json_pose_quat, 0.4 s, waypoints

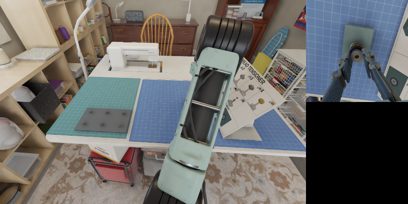R 347 -488 126, 0 -1 -100, -28 -96 1, 25. Base. Camera -13 84 615, 60 -45 -66, -60 -80 0
{"arm": {"position": [0.347, -0.488, 0.126], "rotation": [0.004, 0.990, -0.139, 0.000], "gripper": 0.025}, "base": [0.000, 0.000, 0.000]}

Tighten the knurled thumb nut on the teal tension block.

{"arm": {"position": [0.348, -0.487, 0.129], "rotation": [0.006, 0.988, 0.154, -0.003], "gripper": 0.036}}
